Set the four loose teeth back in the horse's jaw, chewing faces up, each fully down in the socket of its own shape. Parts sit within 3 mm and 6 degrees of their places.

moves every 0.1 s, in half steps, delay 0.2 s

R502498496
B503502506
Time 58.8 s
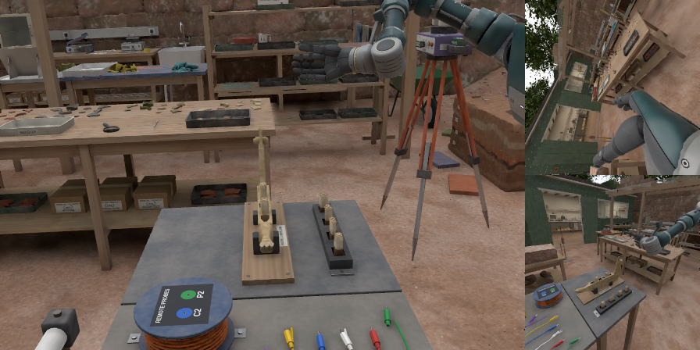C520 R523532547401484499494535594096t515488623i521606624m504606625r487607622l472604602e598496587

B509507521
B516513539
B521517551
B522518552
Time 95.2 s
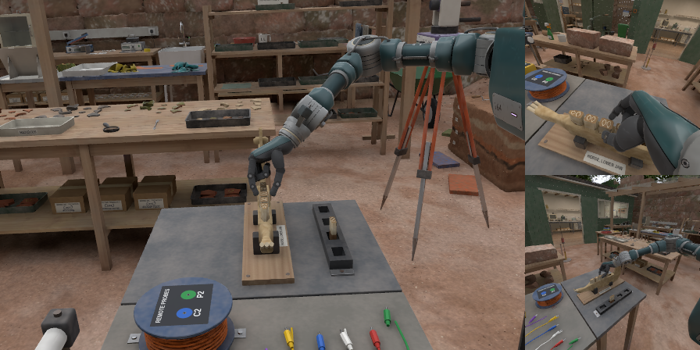C520 R498603501493586450400493502017t516524625i516569626m507544566r490542558l478541552e574538588

R569502478528498496500i500498499m499500504r500500503l500500503e491470487
R582510475534498497500r500500502l500500502e485468474
R587518476538498496500m500500502r500500502e481476467
R587520476538500496500r500500502e476480456
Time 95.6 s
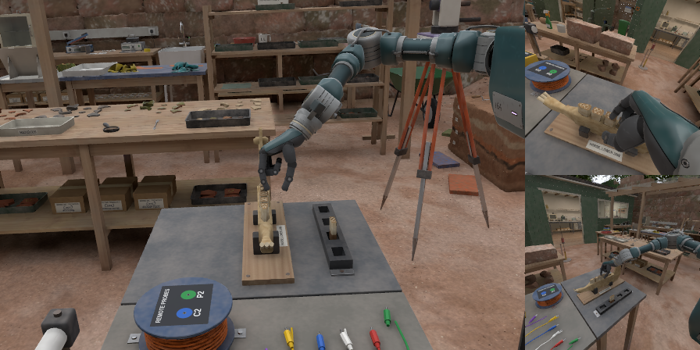C520 R509601498495593464400495500014t515526625i515567626m506543573r490541563l478540557e572532585

R586524474537500495500l501500501
R584534475537500495500r500500501
R571538480533500495500
R557542484525500498500l500499501
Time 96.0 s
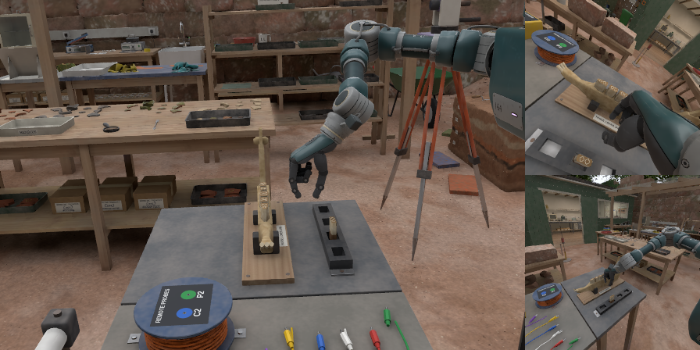C520 R527607495497600491400497498014t515526625i515567625m506543574r490541566l479540559e567529574

R535538491516500499500
R519528497
R506514498
hold
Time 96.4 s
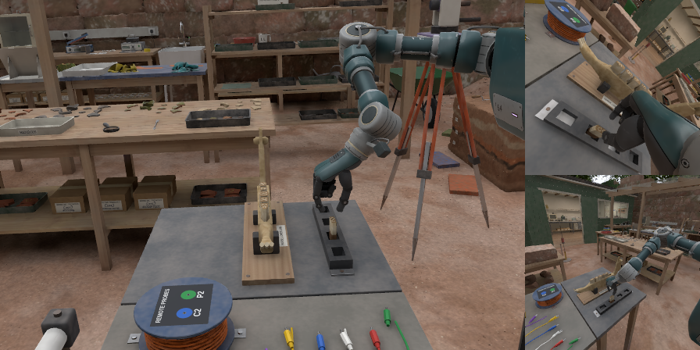C520 R536615493498600506400498498014t515526625i515567625m506543574r490541566l479539560e563532566

hold
hold
hold
R502500499
hold
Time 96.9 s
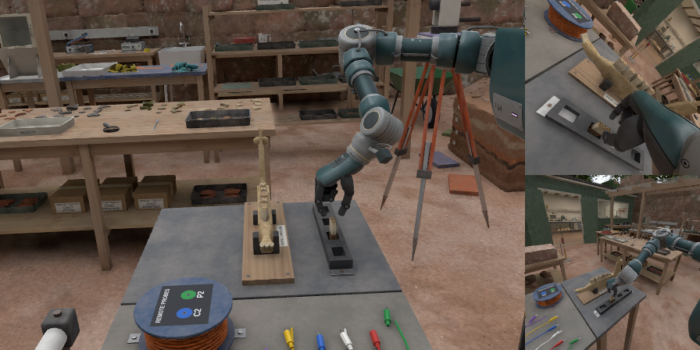C520 R537616494498600506400499498014t515526625i515567625m506543574r490541566l479539560e563532566

hold
R502506499500498500500
R501514502t500503500i500498500
R499524503500498500500t500505500i500496500
R499530503500498500500t500505500i500496500
R501526502t500505500i500496500
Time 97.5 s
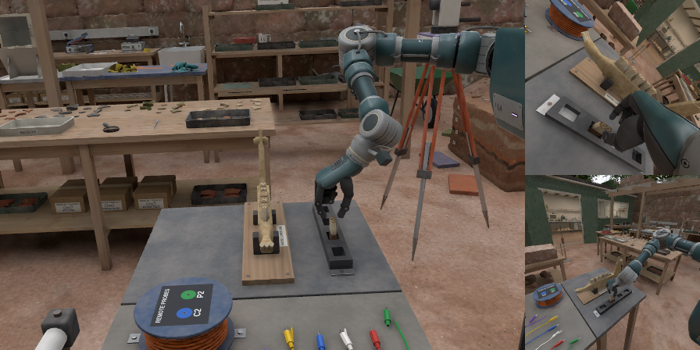C520 R536619494499600506400499497010t515529625i515565625m506543574r490541566l479539560e563534567

R503518501t499505500i500496500
Rt499505500i500496500
Rt500505500i501495500
Rt500501499i500499499
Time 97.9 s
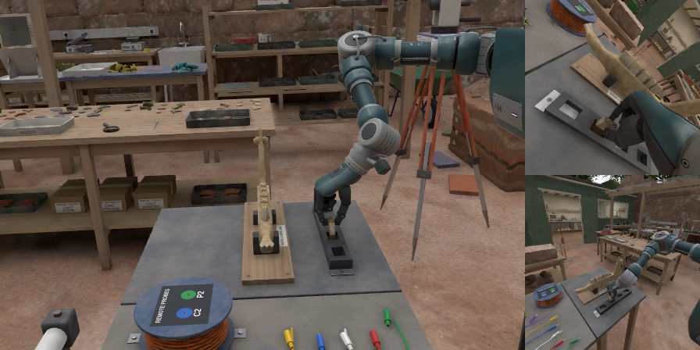C520 R536623495499600506400499496002t515535625i515561626m506543574r490541566l479539560e563537567

Rt501505498i501495498m500500499r500500499l500500499
Rt501510497i501491497m500500497r500500497l501500497
Rt501512496i501489497
Rm500500497r500500497l501501497
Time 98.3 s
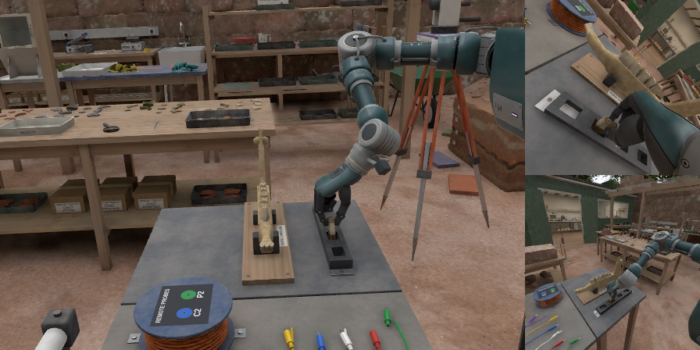C520 R536623495499600506400499496001t515536624i516559625m506543573r490541565l479539558e563537567

Rm500500497r500500497l501501497
Ri502489496m500500497r500500497
Rm500500497r500500497l500500498
hold
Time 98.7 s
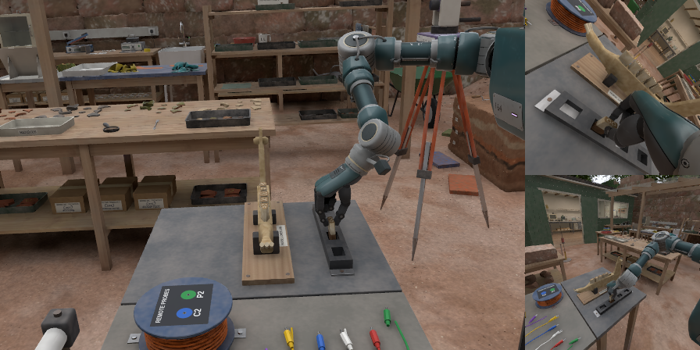C520 R536623495499600506400499496000t515536624i516559625m506544569r490540561l479540555e563537567

R502490496m500500497r500501497l500500498
R502478496
R501460497m500500497l500501498
R498448501m500500497r499501498
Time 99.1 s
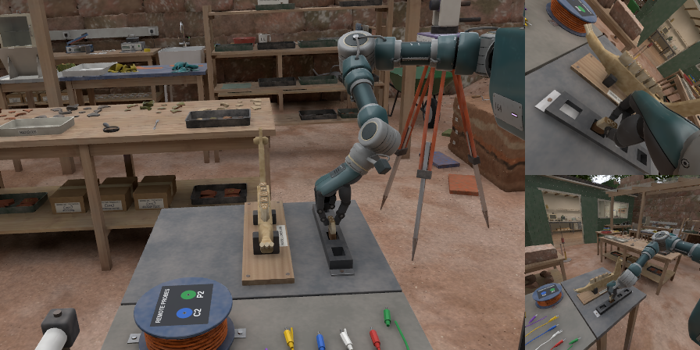C520 R536621494499600506400499496000t515536624i516558625m506544566r490541558l479540552e563536567

R488444515501500502500
R475446531
R459448551499500503500t502511497i501490497m500501499r500501499l500501500
R448450563498502504500
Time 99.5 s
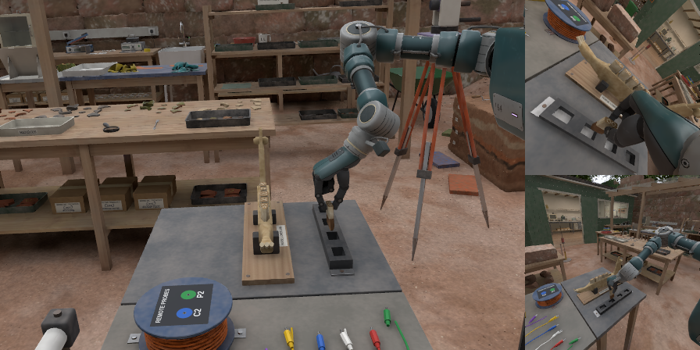C520 R534610498498600506400498496000t515536624i516559625m507544563r490542556l478541551e565528571

R441452570498502504500
R439454571498502504500
R435458569498500504500e534476545
R434462563499500506500
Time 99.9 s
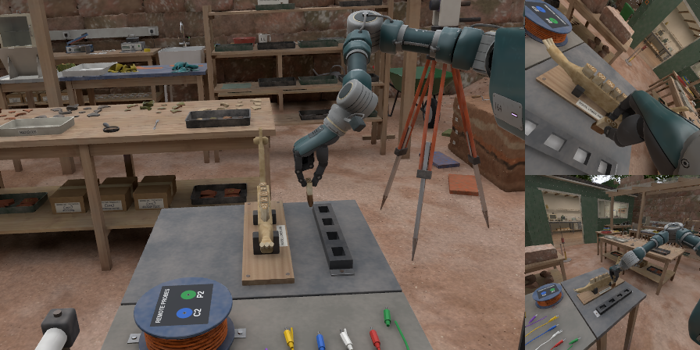C520 R521600512496600505400496497001t515536624i516559625m507545563r490543556l478542551e573523584

R434470549499502506500
R436482530
R438492512499500503500
R442500500499500503500
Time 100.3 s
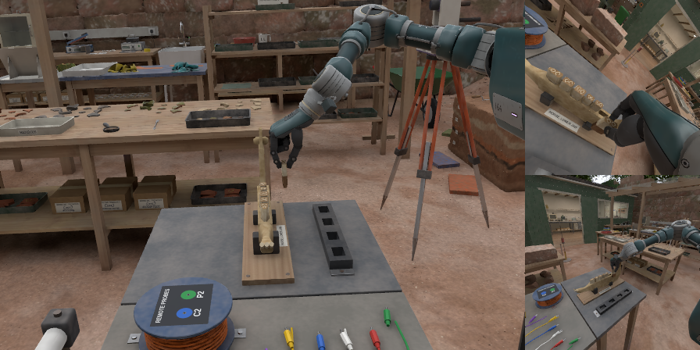C520 R507594522493600503400493498001t515536624i516559625m507545563r490543556l478542551e576520588

R457502497
R474502498
R492500498
R499500498
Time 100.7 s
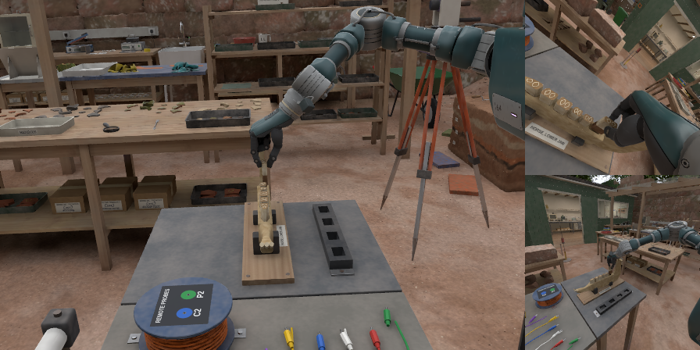C520 R497595523492600503400492498001t515536624i516559625m507545563r490543556l478542551e574521585

hold
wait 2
R502500499
R503504501
R504508502
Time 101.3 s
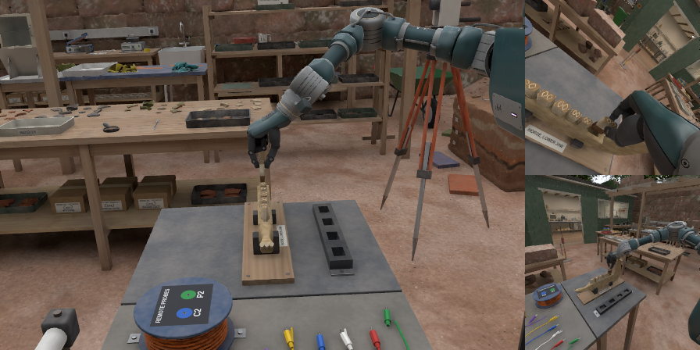C520 R497595523492600503400492498001t515536624i516559625m507545563r490543556l478542551e573522585

R504510502498500501500
R503510501
R502510499
R501512497
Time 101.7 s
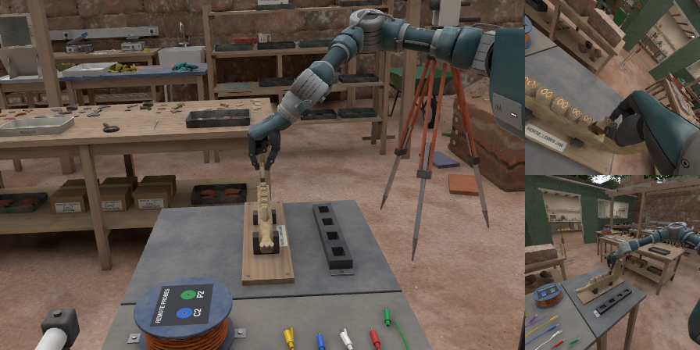C520 R497597523492600502400492498001t515536624i516559625m507545563r490543556l478542551e574523585

R502512496
R503510498
R503510498
R502510499
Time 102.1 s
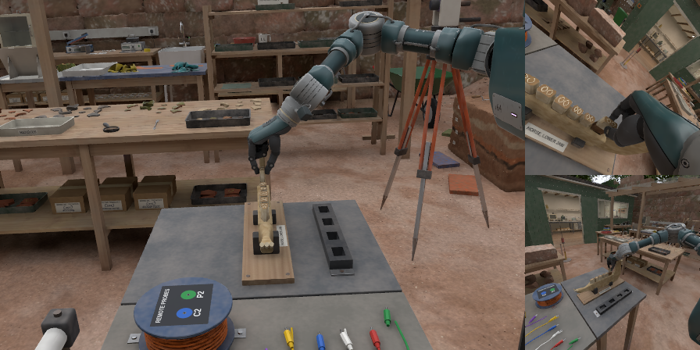C520 R497600523492600502400492498001t515536624i516559625m507545563r490543556l478542551e573525585

R501510497
R501510497
R503512498
R502510499
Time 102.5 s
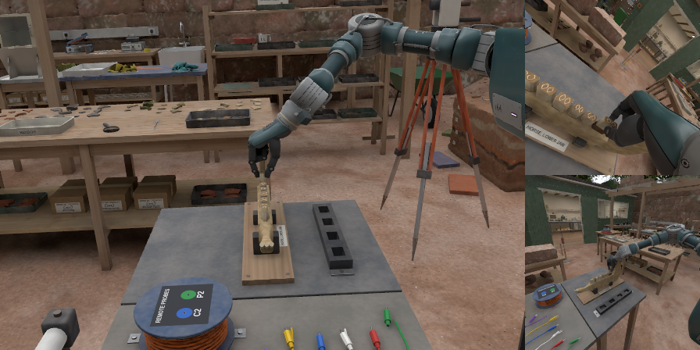C520 R497602523492600502400492498001t515536624i516559625m507545563r490543556l478542551e573526585

R502510499
R502510499
R503510498
R501510497
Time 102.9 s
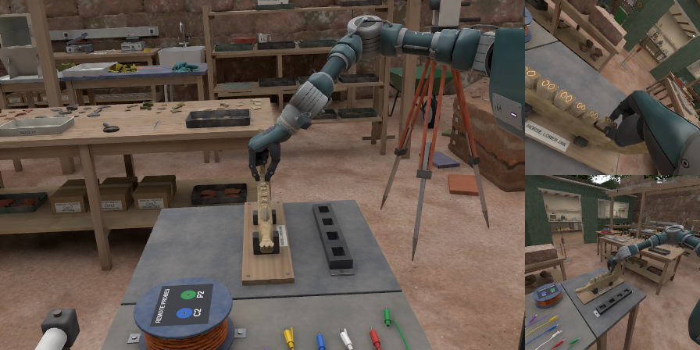C520 R497605523492600502400492498001t515536624i516559625m507545563r490543556l478542551e572527585

R501512497
R502510499
hold
hold
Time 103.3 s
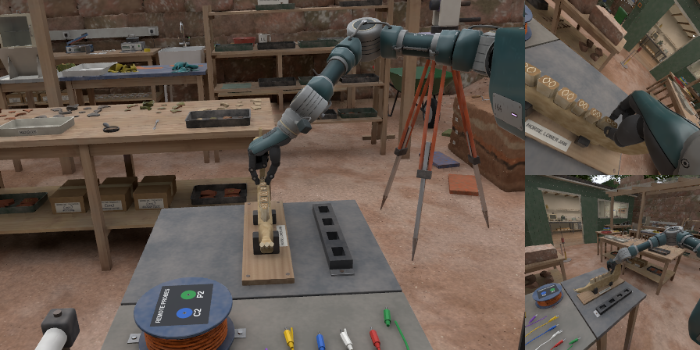C520 R496606523491600502400491498001t515536624i516559625m507545563r490543556l478542551e572529584

R502500499
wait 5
R502500499t500507498i501492498
R502498499t500502499i500498499
Rt500499500i500501500
